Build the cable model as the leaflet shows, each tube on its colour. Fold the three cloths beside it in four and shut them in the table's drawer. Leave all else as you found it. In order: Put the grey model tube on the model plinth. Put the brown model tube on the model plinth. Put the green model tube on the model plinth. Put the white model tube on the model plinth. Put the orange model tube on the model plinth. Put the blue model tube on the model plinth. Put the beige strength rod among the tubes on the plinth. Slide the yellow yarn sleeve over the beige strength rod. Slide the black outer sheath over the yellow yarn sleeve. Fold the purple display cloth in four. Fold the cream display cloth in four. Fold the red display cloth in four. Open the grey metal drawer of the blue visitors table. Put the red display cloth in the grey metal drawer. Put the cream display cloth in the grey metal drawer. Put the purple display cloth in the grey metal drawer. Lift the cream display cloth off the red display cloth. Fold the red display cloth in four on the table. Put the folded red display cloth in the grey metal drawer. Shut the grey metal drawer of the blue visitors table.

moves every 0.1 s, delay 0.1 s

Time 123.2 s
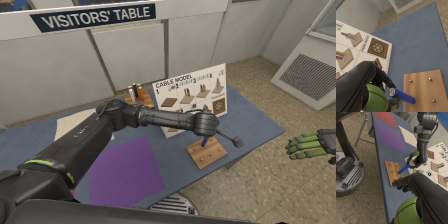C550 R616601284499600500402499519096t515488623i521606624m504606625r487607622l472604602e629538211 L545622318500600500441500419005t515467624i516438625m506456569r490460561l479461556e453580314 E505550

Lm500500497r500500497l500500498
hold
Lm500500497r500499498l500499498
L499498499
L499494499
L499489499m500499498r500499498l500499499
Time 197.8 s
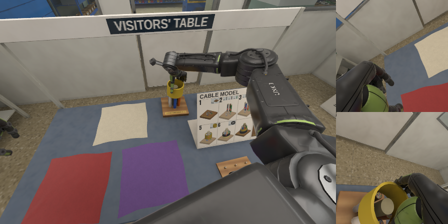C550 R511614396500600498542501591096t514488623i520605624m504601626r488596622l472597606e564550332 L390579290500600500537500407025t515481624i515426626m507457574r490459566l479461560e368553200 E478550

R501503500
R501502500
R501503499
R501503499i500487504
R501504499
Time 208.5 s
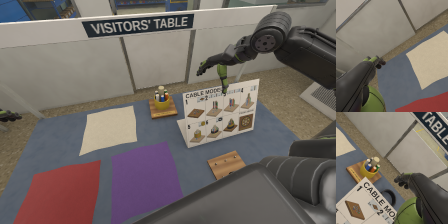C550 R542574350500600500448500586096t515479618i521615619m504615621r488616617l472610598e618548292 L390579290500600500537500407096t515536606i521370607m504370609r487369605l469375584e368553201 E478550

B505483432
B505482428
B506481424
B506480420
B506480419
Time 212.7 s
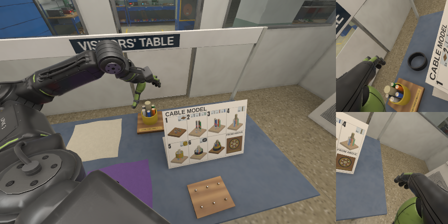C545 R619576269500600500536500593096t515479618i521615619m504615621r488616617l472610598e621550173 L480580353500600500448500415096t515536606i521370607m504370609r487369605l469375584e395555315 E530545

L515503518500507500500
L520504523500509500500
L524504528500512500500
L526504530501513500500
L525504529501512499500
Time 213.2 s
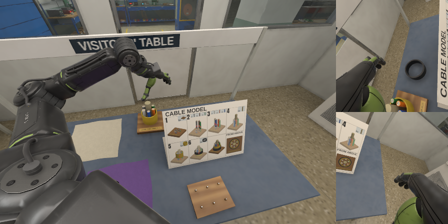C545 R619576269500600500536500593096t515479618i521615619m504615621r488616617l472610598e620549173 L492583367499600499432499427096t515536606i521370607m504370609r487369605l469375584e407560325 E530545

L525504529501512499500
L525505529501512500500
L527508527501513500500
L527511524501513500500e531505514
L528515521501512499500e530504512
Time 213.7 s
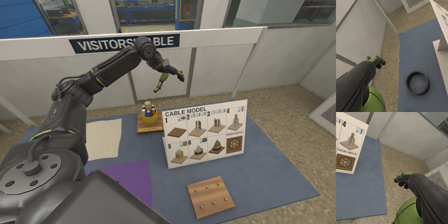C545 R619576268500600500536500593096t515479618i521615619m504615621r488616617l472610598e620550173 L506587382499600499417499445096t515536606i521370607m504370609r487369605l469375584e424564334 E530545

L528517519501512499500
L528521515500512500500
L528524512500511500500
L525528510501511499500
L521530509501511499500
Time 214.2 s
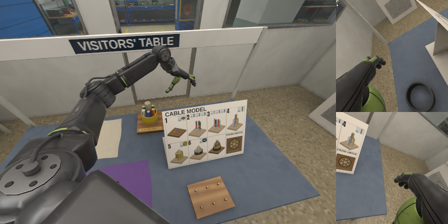C545 R619576268500600500536500593096t515479618i521615619m504615621r488616617l472610598e620550173 L522600390500600499407500464096t515536606i521370607m504370609r487369605l469375584e441569338 E530545

L515533506501507500500
L510536503501503500500
L504534501
L501530500
L499524500
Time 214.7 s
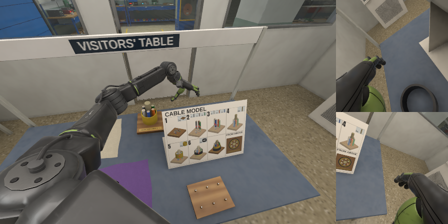C545 R619576268500600500536500593096t515479618i521615619m504615621r488616617l472610598e620550173 L527618392500600500404500471096t515536606i521370607m504370609r487369605l469375584e447576337 E530545

L499520499
L499515499
L499511499
hold
hold
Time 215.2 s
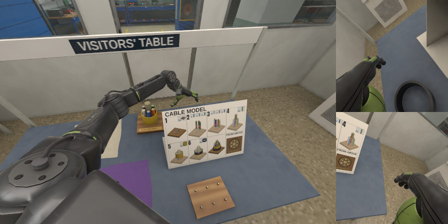C545 R619576268500600500536500593096t515479618i521615619m504615621r488616617l472610598e620550173 L527626392500600500404500471096t515536606i521370607m504370609r487369605l469375584e448580336 E530545

hold
L498499500
Le500496502
L499499499e498491503
Le498487504
Le498485504
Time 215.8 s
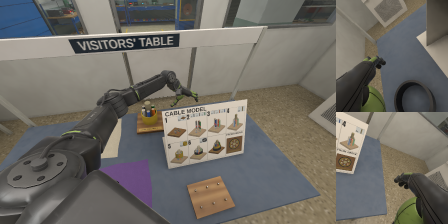C545 R619576268500600500536500593096t515479618i521615619m504615621r488616617l472610598e620549173 L527626392500600500404500471096t515536606i521370607m504370609r487369605l469375584e447576337 E530545

Le498484504
Le499483504
L499498500e500484503
Le502487503
hold
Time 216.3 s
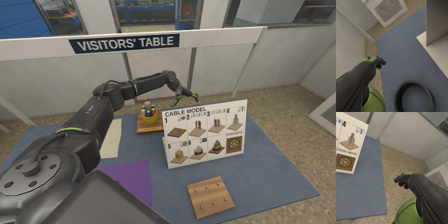C545 R619576268500600500536500593096t515479618i521615619m504615621r488616617l472610598e620550173 L527626392500600500404500471096t515536606i521370607m504370609r487369605l469375584e446568339 E530545

hold
hold
L498502499
L498506499t500499500m500501500r500501500l500500501
L499510499t500499501i500501501
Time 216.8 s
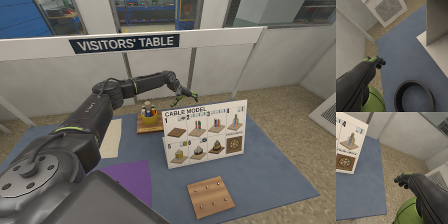C545 R619576268500600500536500593096t515479618i521615619m504615621r488616617l472610598e620550173 L527627392500600500404500471096t515536606i521370607m504370609r487369605l469375583e446569339 E530545

L500514499i500500501r500502501l501502502
L499518499t500497503i500502502m500501501e505507499
L499521499t500498502i500503502m500502502r500502502l500500501e506508499
L499522498t500498502m500501501
L499522498i500502501m500502502r500502502l500499499
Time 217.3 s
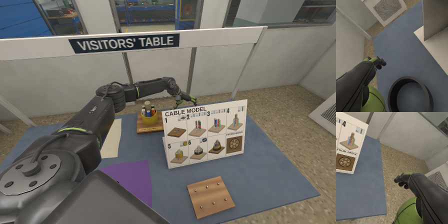C545 R619576268500600500536500593096t515479618i521615619m504615621r488616617l472610598e620550173 L527637392500600500404500471096t515533609i521373609m504372610r487372607l470378587e448573338 E530545

L499516499t500499501i500501501m500501500r500501501
L498512499t500500501m500501501
L499505499t500497502i500501501
L499502499t500501500i500499500m500499500
Lt500501500i500499500m500500501
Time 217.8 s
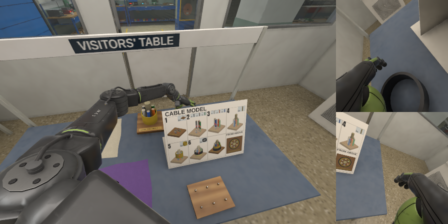C545 R619575268500600500536500593096t515479618i521615619m504615621r488616617l472610598e620550173 L527643392500600500404500471096t515532611i521374610m504373611r488373608l470378587e450576337 E530545

Lt500501499
Li500501500
L499500499
L499502499i500502501m500501500r500501501
L499504500t500500501i500500501
L499506500t500499501i500499499l500501501
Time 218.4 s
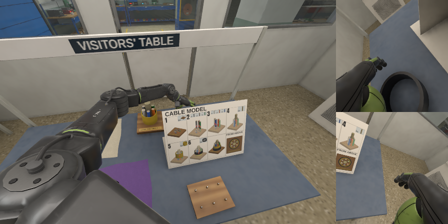C545 R619575268500600500536500593096t515479618i521615619m504615621r488616617l472610598e620550173 L527644392500600500404500471096t515533610i521375611m504374612r488373608l470378587e450577337 E530545

L499508499t500497502i500501500m500502501
L499510499t500499501i500501501m500501501r500501501l500501501
L499509499t500498501i500502502m500501500
L500508499t500495503i500504502m500501500
L499506500t500490506i500507503m500503501
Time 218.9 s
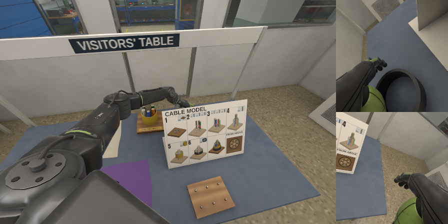C545 R619575268500600500536500593096t515479618i521615619m504615621r488616617l472610598e620550173 L527650392500600500404500471096t515530612i521377612m504375612r488375609l470379588e452580336 E530545

L499505499t500501500i500499500m500500501l500501501
L499503499t500503498i500498500m500499500
L499502499t499500500i500500501m500500501
Lt500503498i500499499m501500500
Li500499499
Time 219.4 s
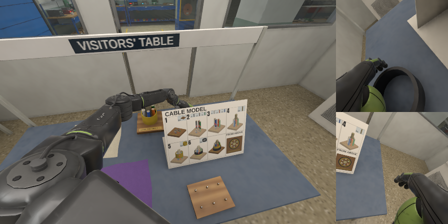C545 R619576268500600500536500593096t515479618i521615619m504615621r488616617l472610598e620550173 L527652392500600500404500471096t515527614i521378614m504376614r488375609l470380589e453581336 E530545

Lt500500501i500505504m500505504r500506505l501503503
Lt500492506i500511508m500511509r500512509l501509508
Lt500490506i500512508m500512508r500513509
Lt500491505i500511507m500512507r500512507l501509508
Li501500500m500506503
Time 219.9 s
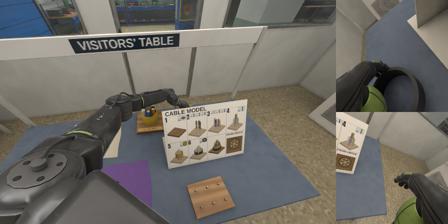C545 R619576268500600500536500593096t515479618i521615619m504615621r488616617l472610598e620550173 L527652392500600500404500471096t515521618i521387620m504388622r488388619l471389597e453581336 E530545

Lt500504498i500502501m500499500r500505503l500507505
Lt500503497i500506501m500500499
Lt500497500i499509503m500502500l500503502
Lt500490503i500509503m500504500r500501500
hold
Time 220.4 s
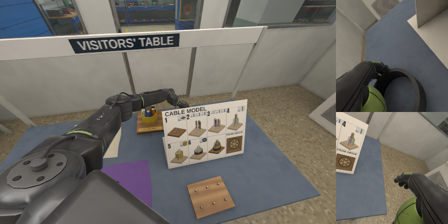C545 R619576268500600500536500593096t515479618i521615619m504615621r488616617l472610598e620550173 L527652392500600500404500471096t515522617i521391622m504390623r488393622l472395602e453581336 E530545

Lt500490504i500510504m500505502r500503500l500502501
Li499512504m500506502
Lt500493502i499514505l500502501
Lr500502500
hold
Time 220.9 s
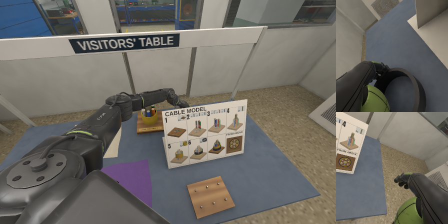C545 R619576268500600500536500593096t515479618i521615619m504615621r488616617l472610598e620550173 L527651392500600500404500471096t516518619i522390622m504392624r488396622l472398603e453581336 E530545

hold
hold
L499499499499499500500t498493502r500502501
L499498499
L499495500500500500500
L499492500
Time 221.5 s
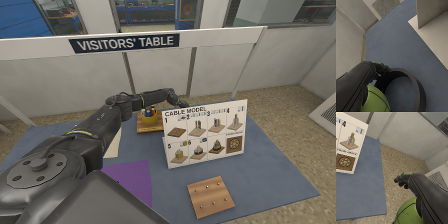C545 R619576268500600500536500593096t515479618i521615619m504615621r488616617l472610598e620550173 L527651392500600499405500470096t516519619i521390622m504392624r487396622l472398603e453581336 E530545

L499490500t497493502r501500500
L499489500
L499487500
L499485500
L499484500
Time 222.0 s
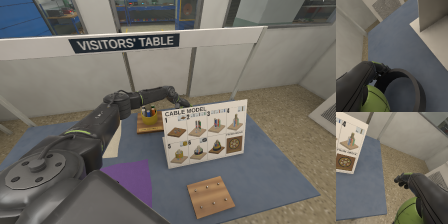C545 R619575268500600500536500593096t515479618i521615619m504615621r488616617l472610598e620550173 L527646392500600500405500470096t514520619i522391622m504393624r488396622l472398603e451578337 E530545

L499483500e498489503
L498482500
L499481500t500493502r500501500
L499483499
L499483500
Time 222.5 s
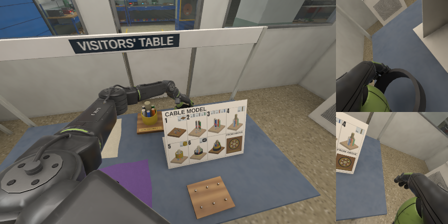C545 R619576268500600500536500593096t515479618i521615619m504615621r488616617l472610598e620550173 L527638393500600500405500470096t515520619i522391623m504393624r488396622l472398603e448573338 E530545

L499489500
hold
hold
hold
Lt499494501i498513504m501504501r500502500
hold
